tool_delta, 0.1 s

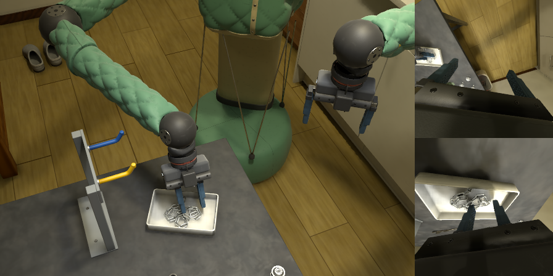R -39 960 622, 15 90 -40, 95 -2 31, 40. L 274 711 673, 0 100 0, 97 0 -25, 110. Camera 996, 0 75 66, 100 0 0

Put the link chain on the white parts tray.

R498500479500500500500 L500500500500500500500
